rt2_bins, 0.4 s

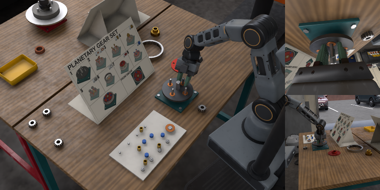R 438 107 71, -15 40 -90, -94 -33 1, 28. Base. Camera -256 920 1189, 50 -42 -76, -63 -77 0

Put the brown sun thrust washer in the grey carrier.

0 126 135 175 126 127 128 124 128 128 128
